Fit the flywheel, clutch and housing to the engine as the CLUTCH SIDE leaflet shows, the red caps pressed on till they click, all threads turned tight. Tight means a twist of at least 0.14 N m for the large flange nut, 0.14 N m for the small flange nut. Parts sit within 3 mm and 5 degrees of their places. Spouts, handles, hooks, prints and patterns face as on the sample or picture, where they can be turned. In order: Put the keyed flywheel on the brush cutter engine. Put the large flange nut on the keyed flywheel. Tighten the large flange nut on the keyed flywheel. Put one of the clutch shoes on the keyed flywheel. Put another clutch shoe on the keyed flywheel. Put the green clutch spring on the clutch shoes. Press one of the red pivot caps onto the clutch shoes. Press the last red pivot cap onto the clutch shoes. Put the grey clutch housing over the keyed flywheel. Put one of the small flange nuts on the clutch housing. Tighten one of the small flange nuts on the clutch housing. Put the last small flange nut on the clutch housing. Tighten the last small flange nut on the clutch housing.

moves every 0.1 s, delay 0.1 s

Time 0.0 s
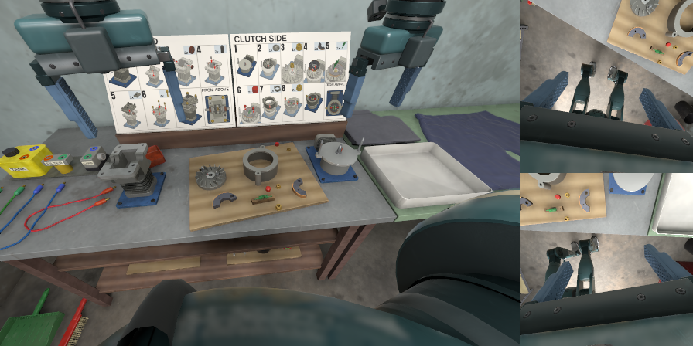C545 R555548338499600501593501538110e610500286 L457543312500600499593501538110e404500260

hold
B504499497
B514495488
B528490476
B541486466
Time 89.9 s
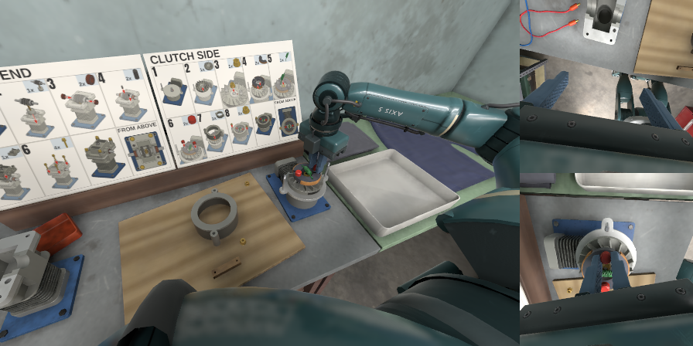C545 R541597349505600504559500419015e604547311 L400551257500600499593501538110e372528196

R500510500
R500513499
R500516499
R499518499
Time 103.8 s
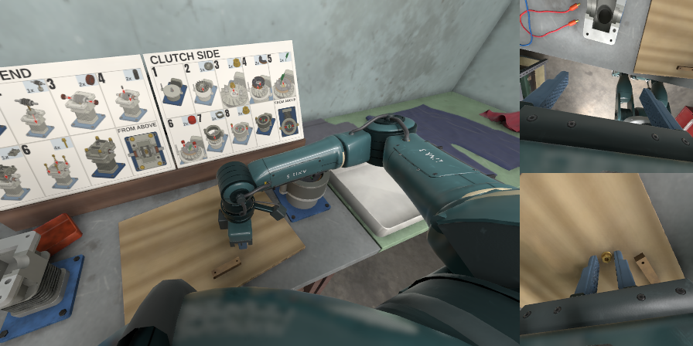C545 R491624309500600500510500401024e563559327 L400551257500600499593501538110e372528196

hold
R500500500500500500476
hold
hold
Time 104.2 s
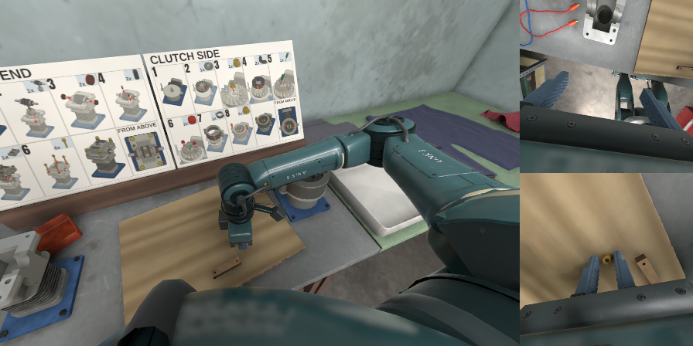C545 R491625309500600500510500400019e563560327 L400551257500600499593501538110e372528196

hold
hold
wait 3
R500495500500499500500
R502489502500495500500
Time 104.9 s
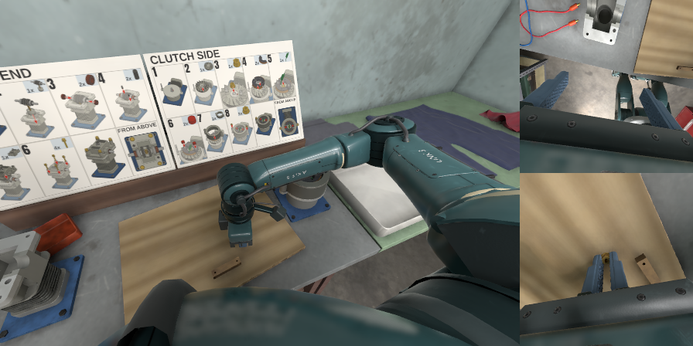C545 R491625309500600500510500400011e563560327 L400551257500600499593501538110e372528196

R508478510500479500500
R515468517500461500500
R519466521500451500500
R521468523500446500500
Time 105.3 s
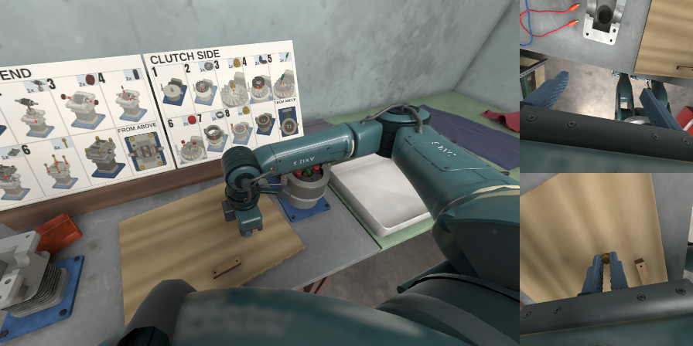C545 R494615313499600500541500409011e568553327 L400551257500600499593501538110e372528196

R521470524500444499500
R521472524500444499500
R520475524500444500500
R520476524500444500500
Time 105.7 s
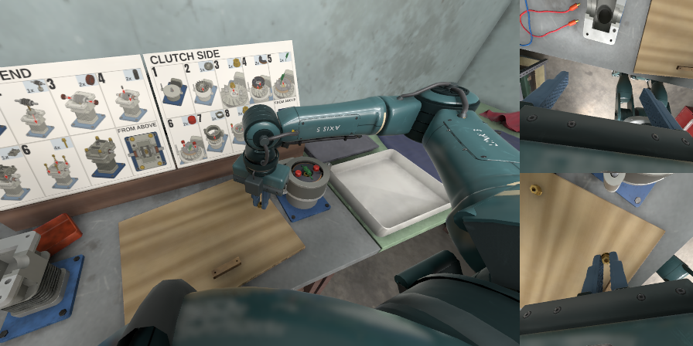C545 R503602323500600500595500469011e579544325 L400551257500600499593501538110e372528196

R521478524500444500500
R521481524500444500500
R520487523500445500500e513493493
R518493521501450500500e511496494
